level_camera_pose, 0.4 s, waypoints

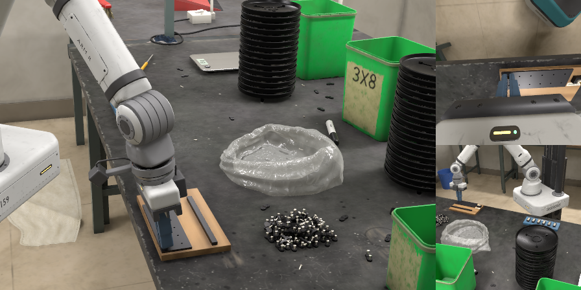R -69 592 913, 13 99 6, -34 -1 94, 4. Camera 1385, 1 42 91, 100 -3 0
R483648478513599506466499594004

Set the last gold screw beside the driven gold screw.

R482645478512599506455500590004
